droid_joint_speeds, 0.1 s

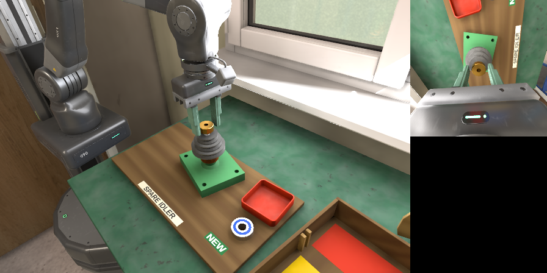R joints -12 41 61 0 78 -155, 647 61 151, 0 -1 -100, -21 -98 1, 43. Torso joints 320. Camera 983 -280 482, -57 56 -60, 75 66 -9

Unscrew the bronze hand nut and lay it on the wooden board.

[0.00, 0.01, 0.00, 0.01, 0.01, 1.89, 0.61, 0.000]
